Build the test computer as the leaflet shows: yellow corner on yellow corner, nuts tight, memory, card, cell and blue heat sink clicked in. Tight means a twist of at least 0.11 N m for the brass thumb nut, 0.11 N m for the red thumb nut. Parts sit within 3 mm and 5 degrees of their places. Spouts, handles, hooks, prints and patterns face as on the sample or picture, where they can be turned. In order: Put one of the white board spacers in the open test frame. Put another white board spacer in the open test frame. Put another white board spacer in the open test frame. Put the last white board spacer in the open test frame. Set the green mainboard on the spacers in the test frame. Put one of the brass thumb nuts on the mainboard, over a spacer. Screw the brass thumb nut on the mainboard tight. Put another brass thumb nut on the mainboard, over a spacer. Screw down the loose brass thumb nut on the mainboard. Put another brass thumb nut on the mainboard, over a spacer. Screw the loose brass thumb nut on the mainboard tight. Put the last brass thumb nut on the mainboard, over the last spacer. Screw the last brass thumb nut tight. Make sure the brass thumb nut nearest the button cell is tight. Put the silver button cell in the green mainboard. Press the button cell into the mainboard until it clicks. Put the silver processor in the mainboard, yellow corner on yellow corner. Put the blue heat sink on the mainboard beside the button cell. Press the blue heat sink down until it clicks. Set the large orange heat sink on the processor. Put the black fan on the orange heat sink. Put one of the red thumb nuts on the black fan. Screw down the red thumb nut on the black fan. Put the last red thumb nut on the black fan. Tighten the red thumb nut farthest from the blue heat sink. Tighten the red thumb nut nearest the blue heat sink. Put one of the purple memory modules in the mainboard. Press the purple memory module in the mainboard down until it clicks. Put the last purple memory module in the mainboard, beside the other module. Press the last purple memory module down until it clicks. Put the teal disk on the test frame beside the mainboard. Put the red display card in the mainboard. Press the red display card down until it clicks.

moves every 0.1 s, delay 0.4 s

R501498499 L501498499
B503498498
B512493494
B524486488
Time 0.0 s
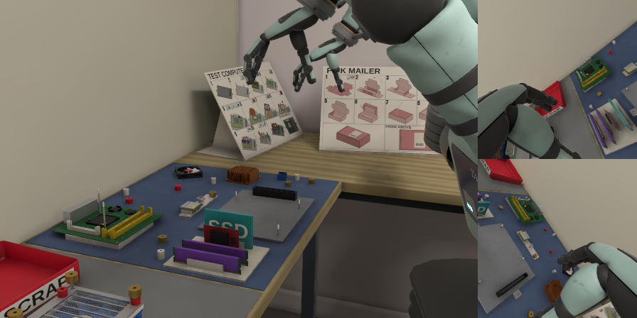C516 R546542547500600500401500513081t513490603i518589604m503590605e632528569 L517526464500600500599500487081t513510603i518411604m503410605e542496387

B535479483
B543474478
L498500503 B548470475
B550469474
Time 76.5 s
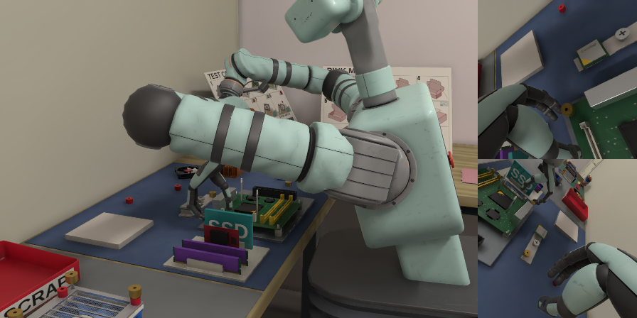C516 R489579581500600501441501420025t512520604i520558606m505558606e571550618 L488600504534594500594466498047t513490605i519428605m505433605e471535435

L483499487i500501500m501508499
L486498485m500503500
L495499493m500500501
Lm500499500
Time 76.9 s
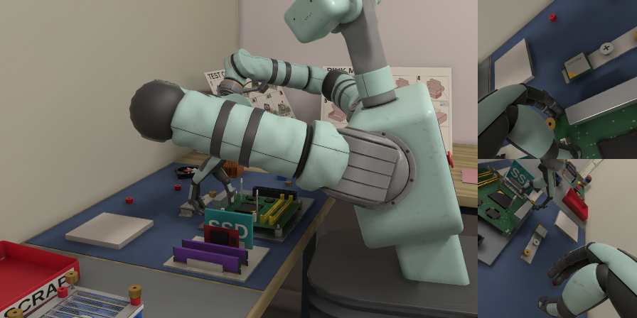C516 R490580582500600500441500420025t512520604i520558606m505558606e571550617 L487600512535594499594465498046t513490605i520433605m505430605e472535441

Lm500499500
hold
hold
L500498497
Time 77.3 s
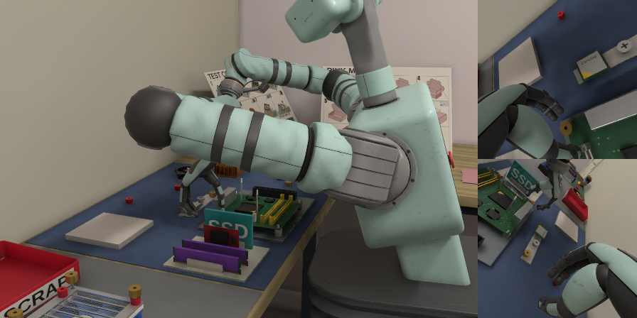C516 R489579581500600500441501420025t512520604i520558606m505558606e571550618 L483600508535594499594465498045t513490605i520432605m505432605e471536436

hold
hold
hold
L511498488e499502493
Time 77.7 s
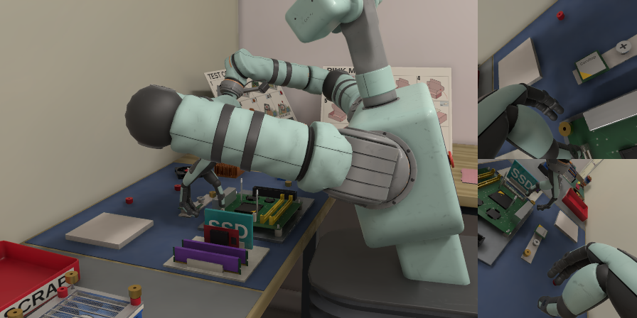C516 R490579581500600500441501420025t512520604i520558606m505558606e570550618 L483600508535594499594465498045t513490605i520432605m505432605e471536436

L520498480
L515498494
L507498514
L504499525i501503500
L502499525i502507500
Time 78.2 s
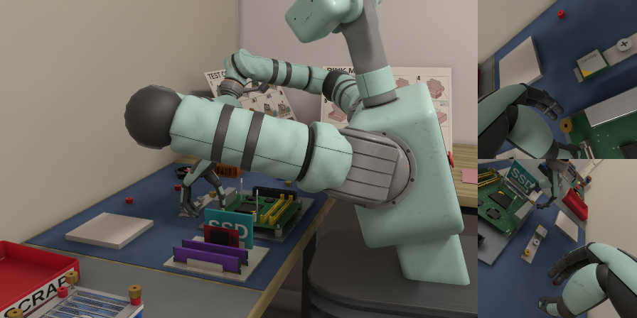C516 R489580581500600500441500420025t512520604i520558606m505558606e570551618 L486600505535594499594465498045t513490605i520432605m505432605e471536433

L493499507i501506500
L485499485i500501500m501507499
L496499473m500503500
L513499475m500501500
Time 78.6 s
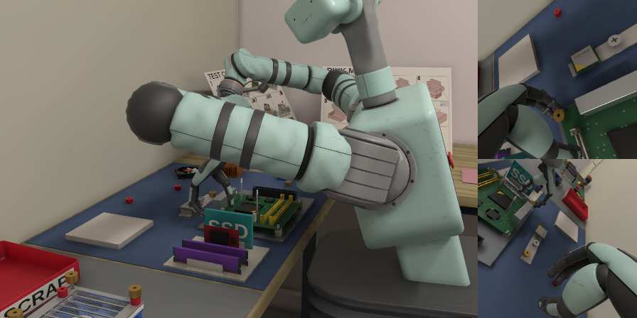C516 R489579581501600501441501419025t512520604i520558606m505558606e570551617 L488600510535594499594465498049t513490605i520430605m504426606e472535442

L514498495m500499500e500501502
L507498516
L504499526
L502499525i502507500
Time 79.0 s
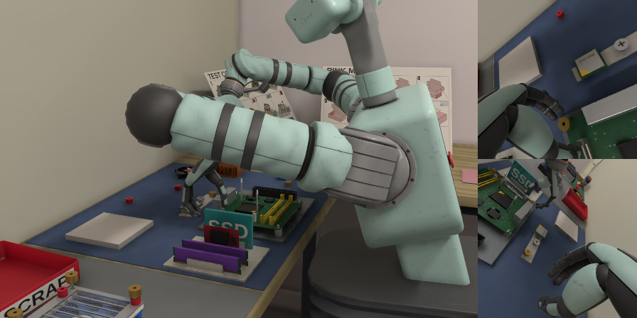C516 R490579581500600500441501420025t512520604i520558606m505558606e570551618 L486600504535594500594465498045t513490605i520432605m505433605e471535433

L492499506i501506500m501505500
L485499485i500501500m501507500
L497498474m500502500
L513499475
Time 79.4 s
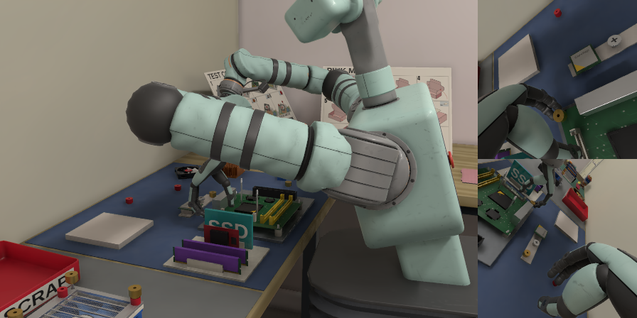C516 R489579581501600501441501419025t512520604i520558606m505558606e570550617 L488600510535594499594465498049t513490605i520430605m504426605e472535442

L514499495
L507498516
L503498526e501506525
L502499526i502507501
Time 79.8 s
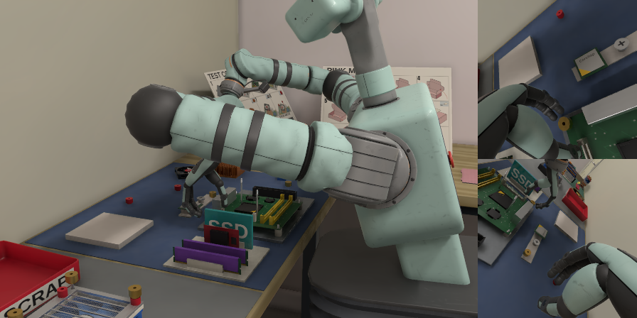C516 R489579581500600501441501420025t512520604i520558606m505558606e570550618 L487600503535594500594465497045t513490605i520432605m505432605e471535433

L493499507i501506500
L485498485i500501500m502506500
L496498473m501503500
L513499475i500499500m500501500
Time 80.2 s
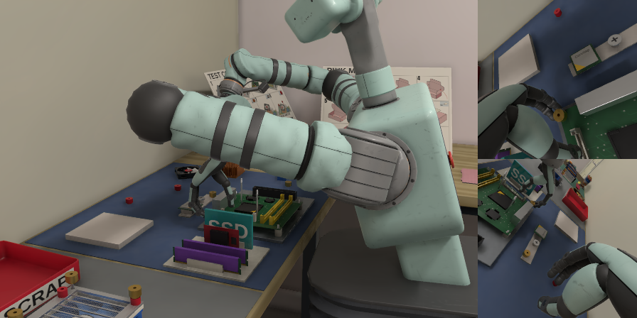C516 R489579581501600500441501420025t512520604i520558606m505558606e570550617 L488600511535594499594465498049t513490605i520431605m504426606e472536442

L514499496
L507498516m500499500
L504498526m500499500e501506525
L502499526i502507500
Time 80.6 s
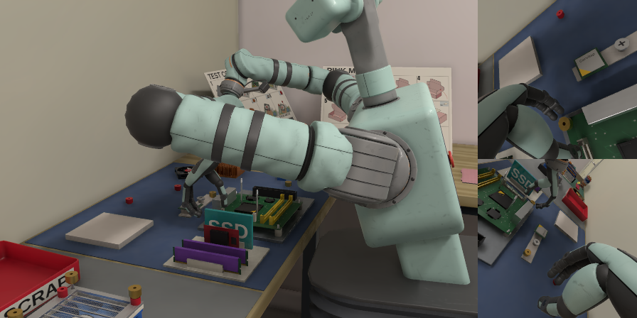C516 R489579581500600501441501420025t512520604i520558606m505558606e571550618 L487600503535594500594465497045t513490605i520432605m506433605e471535433

L492499507
L484499484i500501500m501507499
L497498473m500502500
L514498476
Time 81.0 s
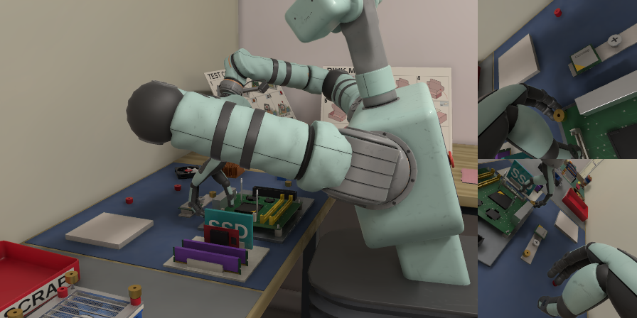C516 R489579581501600501441501420025t512520604i520558606m505558606e570550617 L488600510535594499594465498049t513490605i520430605m504426606e472536442

L514498496
L507499516
L504499526
L502499525i502507500
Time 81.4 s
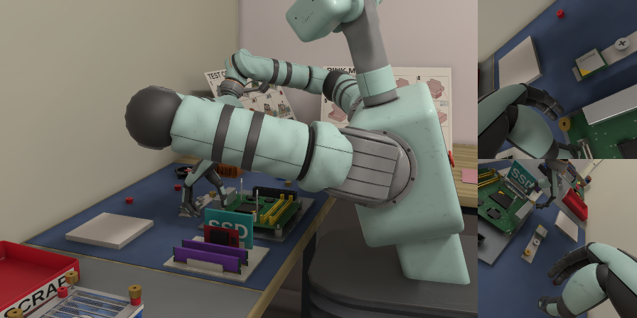C516 R489579581500600500441501420025t512520604i520558606m505558606e571550617 L486600504535594500594465498045t513490605i520432605m505432605e471535433

L492499506i501505500e497510499
L485499484i500501500m501507499e494512477
L497498473m500502499
L513498476
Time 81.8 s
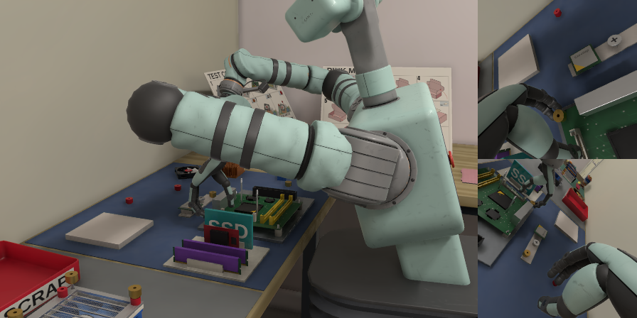C516 R489579581501600501441501419025t512520604i520558606m505558606e570550617 L488600510535594499594465498049t513490605i520430605m504426606e472535442

L514498496m500499500
L507498517
L503499526
L502500525i502507500
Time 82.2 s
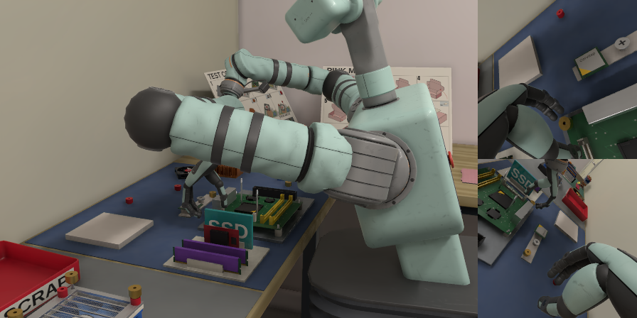C516 R489579581500600500441501420025t512520604i520558606m505558606e570551618 L486600504535594500594465498045t513490605i520432605m505433605e471536433

L493499507i501505500
L483499486i500501500m501506500
L486499484
Lm500501500
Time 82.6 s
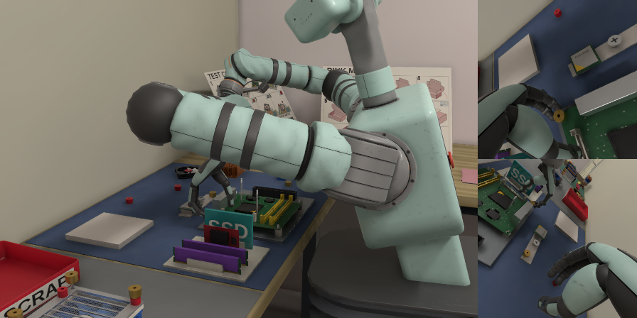C516 R489579581501600501441501419025t512520604i520558606m505558606e570551617 L488600510535594499594465498049t513490605i520430605m504427605e472535442

hold
Lm500499500
L500498500
hold
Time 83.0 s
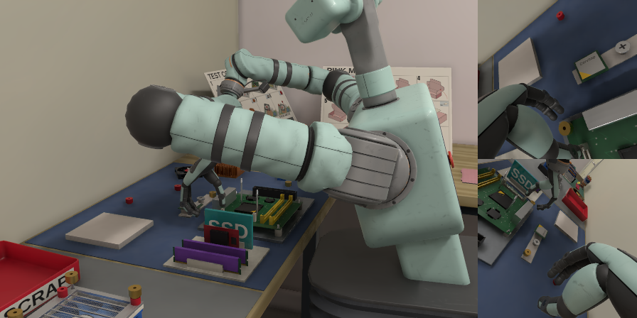C516 R490579581500600501441501420025t512520604i520558606m505558606e570551618 L483600507535594499594465498045t513490605i520432605m505432605e471537436

L506498493
L518498483
L519498488e500499496
L511498507
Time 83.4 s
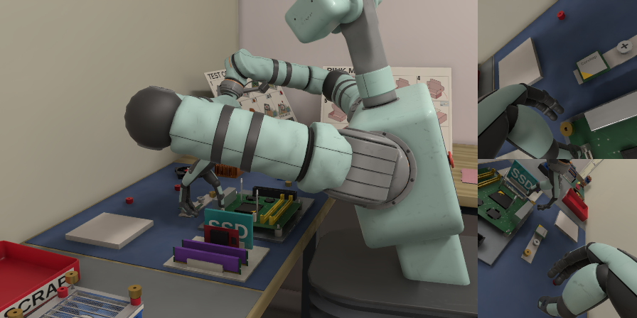C516 R490579581500600500441500420025t512520604i520558606m505558606e570551618 L483600508535594499594465498045t513490605i520432605m505432605e471537436

L505499521
L504500527i502507500
L498500517i501508501
L486500495i500502500m502507500
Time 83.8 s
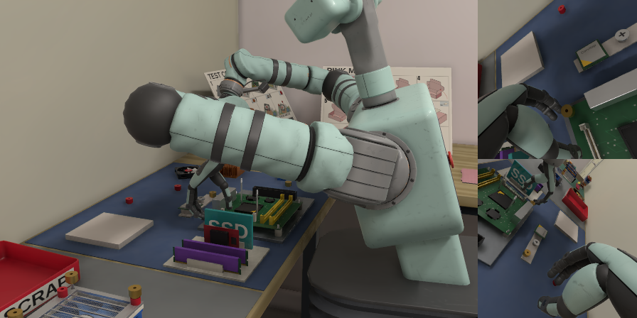C516 R490579581500600501441501420025t512520604i520558606m505558606e570550617 L488599504534594500594466498047t513490605i519428605m505432605e471535436

L488498477m501504500
L507498471i500499500m500501500
L516499484i500499500
L511499507e500503512
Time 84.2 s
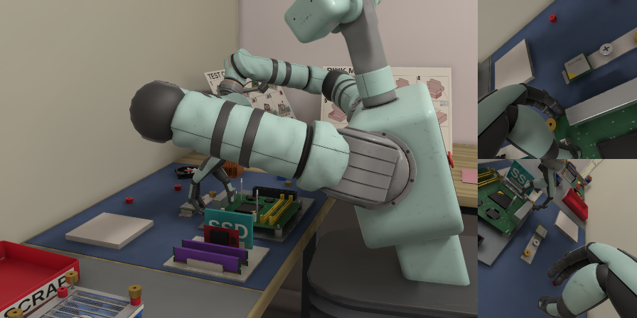C516 R490580582500600500441500420025t512520604i520558606m505558606e571550618 L485600511535594499594465498045t513490605i520433606m505431605e471536440

L505499523e500506522
L504499528e502506527
L498499517i501507500
L486499495i500502500m502507500
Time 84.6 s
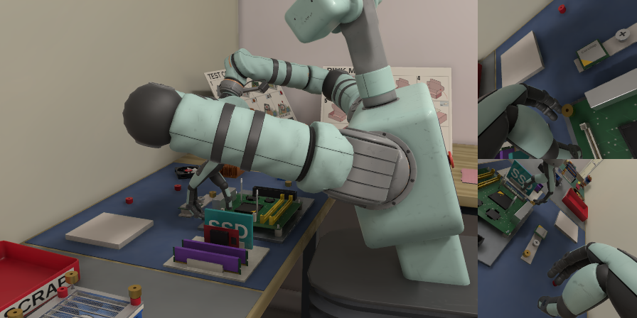C516 R489579581500600501441501420025t512520604i520558606m505558606e571550618 L488600504534594500594466498047t513490605i519429605m505432605e471535436

L488498478
L507499472i500499500m500501500
L516499484
L511498507
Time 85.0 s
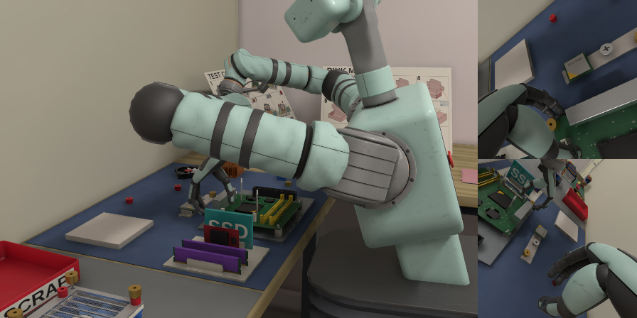C516 R490580582500600500441500420025t512520604i520558606m505558606e571550618 L487600512535594499594465498046t513490605i520432605m505430605e471537439

L505498522i500502500
L504499528i501507500
L498499517i501508500
L486500495i500502500m503507500e495513487
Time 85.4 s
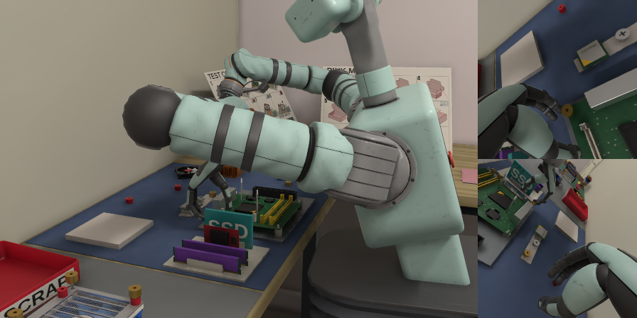C516 R489579581500600501441501420025t512520604i520558606m505558606e571550617 L488600504534594500594466498047t513490605i520428605m505432605e471535436

L483499484m501505500
L491499488i500499500m500501500
hold
Lm500499500
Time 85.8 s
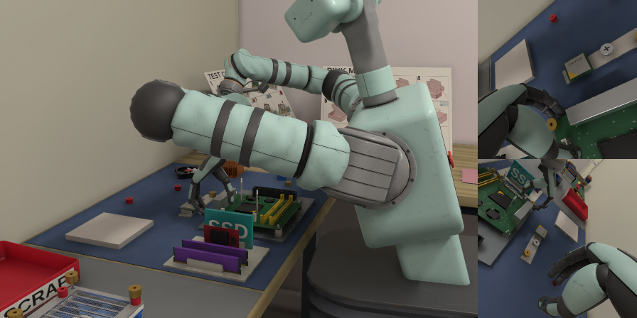C516 R490580582500600500441500420025t512520604i520558606m505558606e571550617 L487600512535594499594465498046t513490605i520433605m505430605e471537439

hold
hold
L501497499502508508500t500497500i500503500m500503500
L503496499505516516500t500492500i500509500m500509500
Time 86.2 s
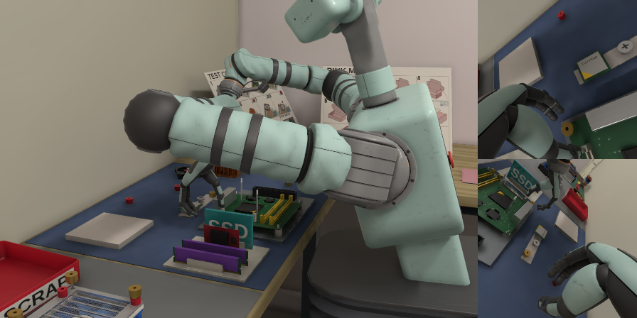C516 R490579581500600500441501420025t512520604i520558606m505558606e571550618 L483600508535594499594465498045t513490605i520432605m505432605e471538436

L504496499505519519500t500497500i500503500m500504500
L504497499504518518500t501487498i499506499m500506498
L503501499502512512500t500499500i500502500m500502500
L502505499501506506500t500496500i500504500m500505500
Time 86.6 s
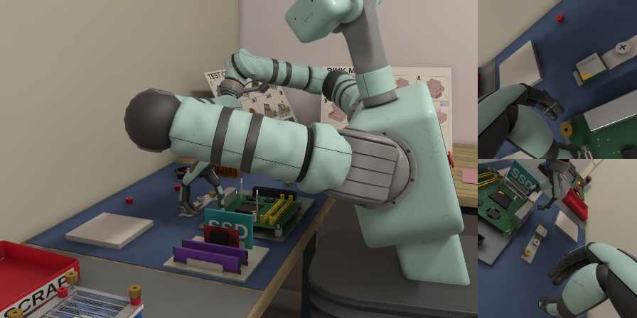C516 R489579581500600500441501420025t512520604i520558606m505558606e570550618 L483599508527596499596473489043t513489605i520433605m505433605e471538436

L501506499500503503500t499498501i500503501
L501506499500503503500t500494499i500502500m500502499
L502503499t502476492i499511497m499510496
Lt500495499i500503500m500502500
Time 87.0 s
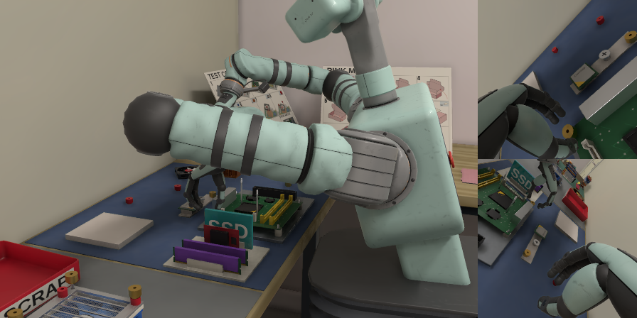C516 R490579581500600500441501420025t512520604i520558606m505558606e570551618 L483600508504600500594496467028t513481604i520440605m505440605e470540435

Lt501485495i499508498m500508498
Lt499507502i501496501m501496502
Li501500501m500497502
Lt499506501i501501501
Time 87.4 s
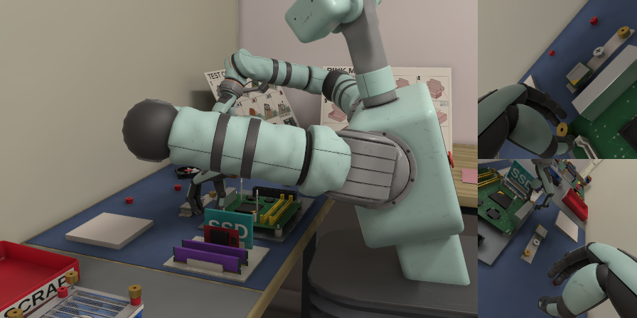C516 R490579581500600500441501420025t512520604i520558606m505558606e570551618 L484602508501600500593499463012t513472603i519448604m505447603e470541436

Lm500499501
Li500505500
Lt501495500i499501500m500503499
Lt501487497i499504498m500507497
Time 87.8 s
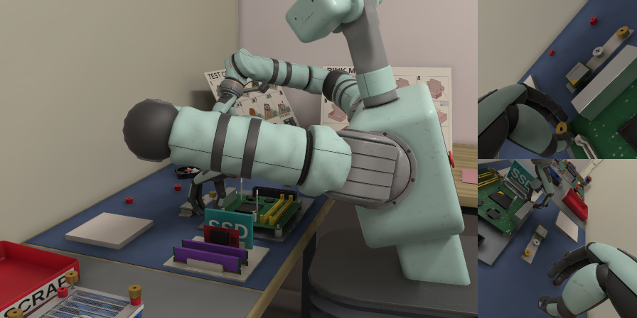C516 R489579581500600500441501420025t512520604i520558606m505558606e570551618 L483602508501600500593499463019t513477604i520446605m505444605e470541436

Lt500496500i500502500m500506499
Lt500502500i500499500
Lt500498499i499500500m500499500
Lt501488496i499504498m500503498
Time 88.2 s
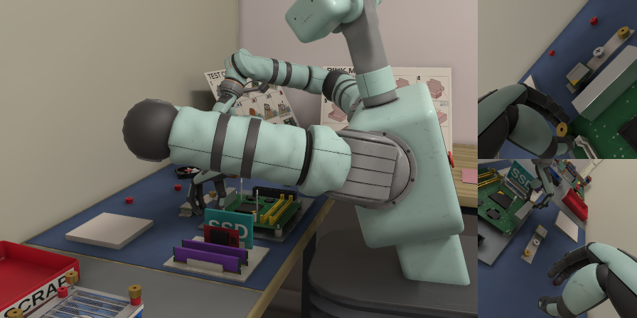C516 R490579581500600500441501420025t512520604i520558606m505558606e570551618 L484602508501600500593499463013t513474604i520450605m505446605e470541436

Lt501485496i499506498m500505498
Lt501489497i500504498m500504498
Lt501489497i499505498m499505498
Lt500489496
Lt500487496i499506499m499506498
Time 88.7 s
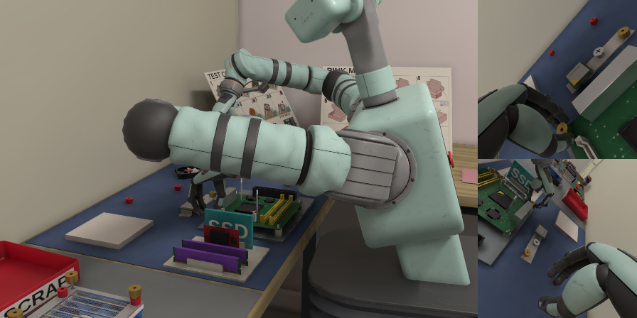C516 R490579581500600500441501420025t512520604i520558606m505558606e570551618 L484602508501600500593499463010t513472604i520451604m505448604e470541436

L500499499500501500500t501485495i499507498m500507497
L500499498500507500500t501483494i499508497m500508497
L500499498501514500500t501482493
L500499498501517500500
L500498498500517500500
L500498498500517501500i498508497
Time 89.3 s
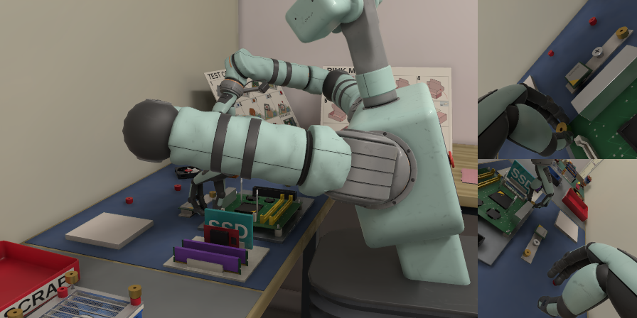C516 R490579581500600500441500420025t512520604i520558606m505558606e570551617 L484602508501600500590499456009t514472604i520452604m505449604e470542434

L500499498501517501500
L500499498501517500500
L499498498500517500500
L499498498500517500500
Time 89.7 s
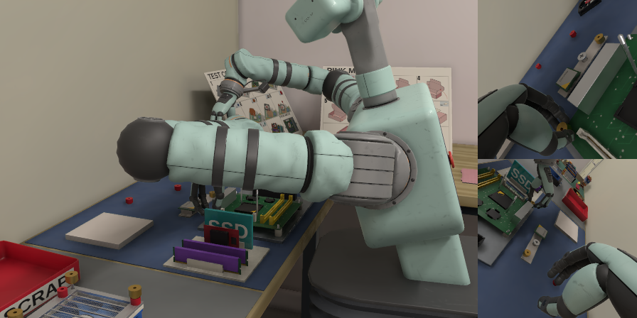C516 R490579581500600500441500420025t512520604i520558606m505558606e570551617 L484602508501600500576499435008t515472603i520451604m505450604e469548426

L499498498500517500500t497483494
L500499498500517500500
L499498498501517500500
L499498498501517500500t495483493
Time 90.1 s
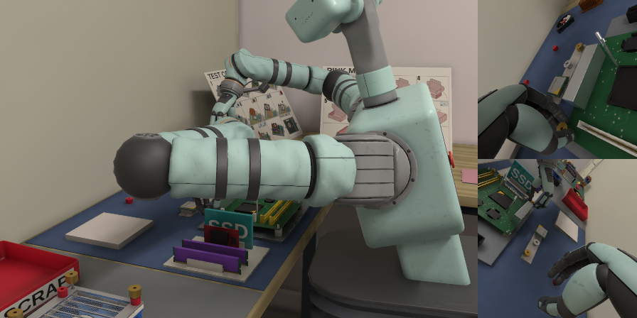C516 R490579581500600500441500420025t512520604i520558606m505558606e570551617 L484602508501600500556499417008t516471603i520451605m505450604e469552419

L499498498500517500500
L499498499500517500500
L499498499501516500500
L499498499501510500500
